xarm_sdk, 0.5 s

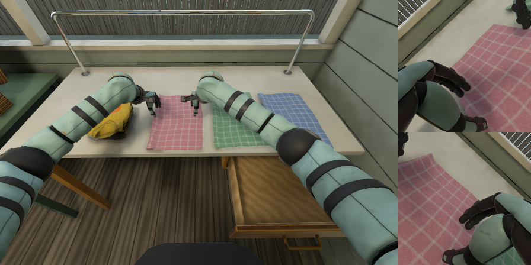R 653 21 899, -2 17 -99, 99 13 0, 43, tips 12 12 105, 18 67 105, 4 67 105. L 644 178 901, -3 -17 -98, -99 12 1, 43, tips 13 -12 104, 18 -67 106, 3 -67 105. Base. Head 0 43. Camera 143 1 1363, 64 0 -77, 0 -100 0
right.set_servo_cartesian([653.4, 21.4, 899.1, 179.9, -9.8, 97.5])
right.set_gripper_position(454)
right.move_thumb(12.2, 11.7, 104.5)
right.move_index(17.8, 67.2, 105.1)
right.move_middle(3.8, 67.5, 105.4)
left.set_servo_cartesian([643.9, 177.7, 901.3, 179.6, -10.0, -97.0])
left.set_gripper_position(455)
left.move_thumb(12.7, -11.6, 104.4)
left.move_index(18.1, -67.3, 105.5)
left.move_middle(3.4, -67.5, 105.4)
base.move(0.0, 0.0, 0.0)
head.move(0.0, 43.1)

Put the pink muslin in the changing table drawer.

right.set_servo_cartesian([658.7, 25.4, 851.2, 179.8, -9.8, 97.5])
right.set_gripper_position(456)
right.move_thumb(12.3, 11.5, 104.5)
right.move_index(17.8, 66.7, 105.1)
right.move_middle(3.8, 67.6, 105.4)
left.set_servo_cartesian([650.2, 172.9, 851.1, 180.1, -9.9, -96.7])
left.set_gripper_position(459)
left.move_thumb(12.9, -12.1, 104.4)
left.move_index(18.1, -67.5, 105.5)
left.move_middle(3.4, -66.7, 105.4)
base.move(-0.1, 0.0, 0.0)
head.move(-0.1, 43.1)
